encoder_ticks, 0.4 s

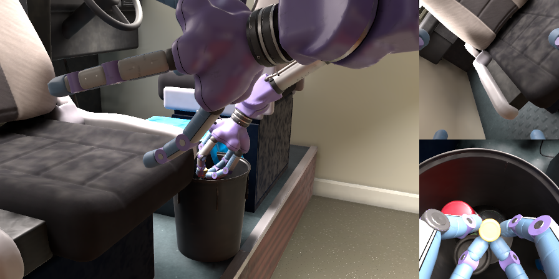R joints 30 4 23 36 -31 103, 688 -264 241, 49 15 -86, -37 -86 -36, 22, tips 0 -26 179, 23 8 178, 0 15 175, -15 0 174. L joints -26 49 112 21 -8 117, 587 388 630, 93 -23 -29, -25 -97 -2, 195, tips 0 110 179, 110 0 179, 0 -110 179, -110 0 179. Camera 340 872 713, 27 -91 -30, -96 -29 1
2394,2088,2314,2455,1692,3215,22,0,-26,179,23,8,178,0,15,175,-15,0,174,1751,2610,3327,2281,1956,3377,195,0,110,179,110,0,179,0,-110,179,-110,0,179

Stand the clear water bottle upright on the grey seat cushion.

2403,2091,2304,2469,1663,3195,7,0,-15,173,12,-3,173,0,11,173,-12,-1,173,1751,2610,3327,2279,1957,3380,195,0,110,179,110,0,179,0,-110,179,-110,0,179
